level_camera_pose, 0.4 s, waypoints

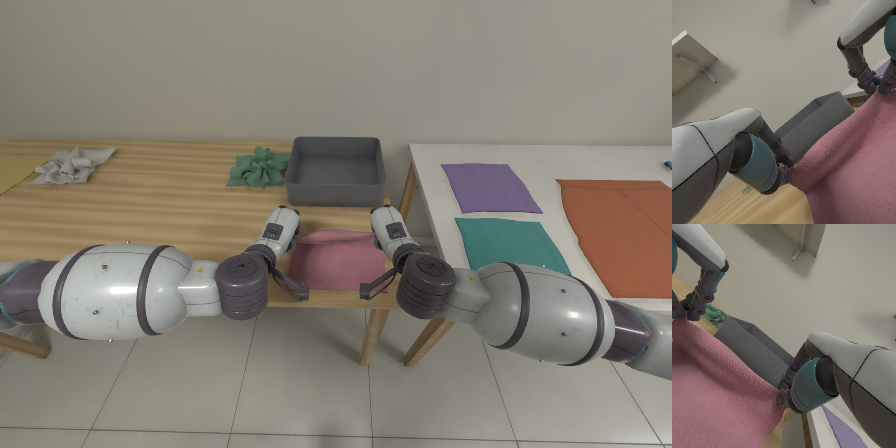R 109 509 420, 1 82 57, -17 -56 81, 0, tips 20 48 154, 25 67 155, 6 66 155. L -114 510 417, 0 83 56, -17 55 -82, 0, tips 21 -46 153, 31 -64 155, 5 -61 153. Base. Head 0 49. Camera 1395, 0 75 66, 100 0 0
R527627355501582557483444581000t500500500i500500500m500500500 L471627354500583556483555418000t500500500i500500500m500500500 B500500500 E500500

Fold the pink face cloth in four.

R528633347501576565483436575000t505532486i504477490m501490494 L471633347499576565483564425000t504472489i497522490m501507496
